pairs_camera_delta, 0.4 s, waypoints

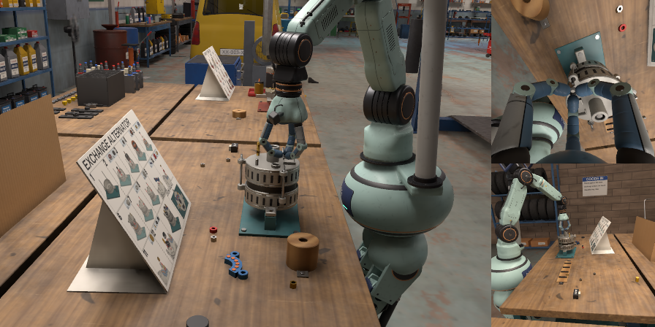R 93 -15 1122, -3 94 33, -60 -28 75, 10, tips 0 -14 132, 11 7 132, -11 6 133. Base. Camera 536, 3 -95 -32

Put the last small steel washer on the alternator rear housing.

position x=-1 y=+11 z=+4 grip=-10 thumb thumb_x=+0 thumb_y=+3 thumb_z=-2 index index_x=-5 index_y=-1 index_z=-3 middle middle_x=+5 middle_y=-3 middle_z=-3 | base forward=+0 left=+0 turn_left=+0.0
